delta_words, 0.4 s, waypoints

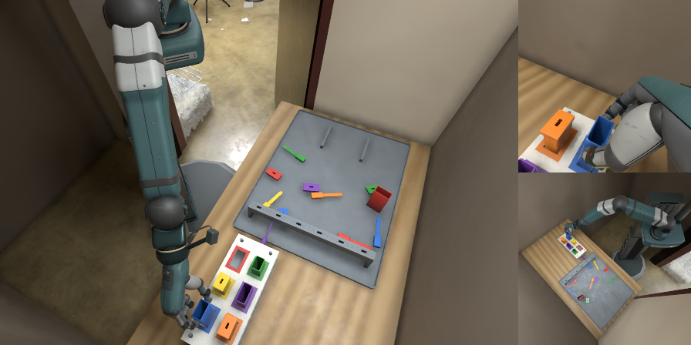R -124 700 139, 43 88 -19, -40 0 -92, 22, tips 15 21 125, 15 73 125, 6 43 71. Base. Camera 828, 0 81 58, 100 0 0

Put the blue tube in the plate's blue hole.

R right 2 down 14 tipaway 0 close 15t500503500i500497500m500500500 B500500500
